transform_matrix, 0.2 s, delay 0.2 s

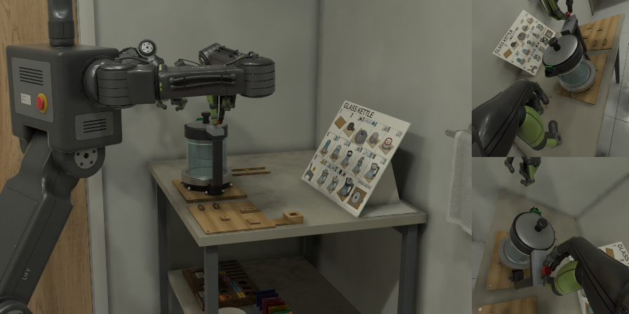R 483 -60 243, -1 2 -100, 83 56 0, 13, tips 15 32 124, 24 61 125, 6 60 125, -10 42 57, -22 41 52. L 556 250 220, -1 2 -100, -37 93 2, 20, tips 17 -23 106, 17 -72 107, 6 -44 74, -10 -40 66, -21 -39 60. Base. Camera -841 -1546 623, 67 71 -24, 73 -69 0
right matrix: -0.555 0.832 -0.010 0.483 0.831 0.555 0.015 -0.060 0.018 0.000 -1.000 0.243; gripper: 0.013; thumb: 0.015 0.032 0.124; index: 0.024 0.061 0.125; middle: 0.006 0.060 0.125; ring: -0.010 0.042 0.057; little: -0.022 0.041 0.052
left matrix: -0.928 -0.372 -0.011 0.556 -0.372 0.928 0.017 0.250 0.004 0.020 -1.000 0.220; gripper: 0.020; thumb: 0.017 -0.023 0.106; index: 0.017 -0.072 0.107; middle: 0.006 -0.044 0.074; ring: -0.010 -0.040 0.066; little: -0.021 -0.039 0.060
base: 0.000 0.000 0.000

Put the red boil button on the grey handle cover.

right matrix: -0.544 0.839 -0.007 0.484 0.839 0.544 0.017 -0.059 0.018 0.003 -1.000 0.240; gripper: 0.000; thumb: 0.017 0.039 0.123; index: 0.023 0.055 0.123; middle: 0.006 0.057 0.124; ring: -0.011 0.043 0.056; little: -0.021 0.041 0.052
left matrix: -0.928 -0.372 -0.011 0.555 -0.372 0.928 0.016 0.249 0.004 0.019 -1.000 0.220; thumb: 0.017 -0.022 0.106; index: 0.017 -0.072 0.108
